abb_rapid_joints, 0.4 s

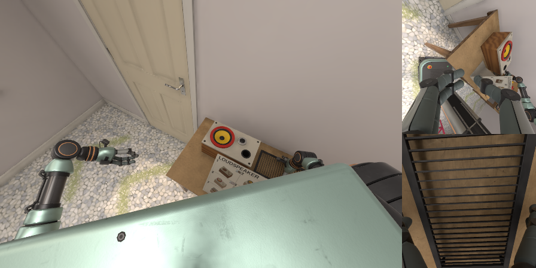R joints -21 43 67 53 -54 22, 238 -563 809, 0 0 -100, 75 -67 0, 126, tips 0 -102 126, 12 103 129, -12 102 129. L joints -3 38 102 79 -88 108, 415 253 1058, 4 -67 -75, 14 -73 66, 17, tips 0 17 145, 12 -16 147, -12 -17 147. Torso joints 924. Base. Camera 118 -15 1670, 50 -11 -86, -21 -98 0
T_ROB_R: MoveAbsJ [-20.5,43.5,66.5,53.4,-53.6,21.7], vmax, fine, tool0;
T_ROB_R: g_MoveTo 126.1;
T_ROB_R: Set_thumb [0.0,-101.7,125.6];
T_ROB_R: Set_index [11.5,102.8,128.7];
T_ROB_R: Set_middle [-11.5,102.1,128.9];
T_ROB_L: MoveAbsJ [-2.8,37.5,102.3,78.7,-87.6,108.4], vmax, fine, tool0;
T_ROB_L: g_MoveTo 16.7;
T_ROB_L: Set_thumb [0.0,17.3,145.0];
T_ROB_L: Set_index [11.5,-16.5,146.8];
T_ROB_L: Set_middle [-11.5,-16.5,146.8];
Set_torso [924.5];
Set_base [0.0,0.0,0.0];

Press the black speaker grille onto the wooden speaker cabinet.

T_ROB_R: MoveAbsJ [-18.1,41.5,62.1,52.6,-52.5,18.7], vmax, fine, tool0;
T_ROB_R: Set_thumb [0.0,-101.5,126.0];
T_ROB_R: Set_index [11.5,102.7,128.8];
T_ROB_R: Set_middle [-11.5,102.3,128.6];
T_ROB_L: MoveAbsJ [-2.9,37.6,102.4,78.7,-87.6,108.5], vmax, fine, tool0;
T_ROB_L: g_MoveTo 16.3;
T_ROB_L: Set_thumb [0.0,17.5,145.0];
T_ROB_L: Set_index [11.5,-16.4,146.9];
T_ROB_L: Set_middle [-11.5,-16.4,146.9];
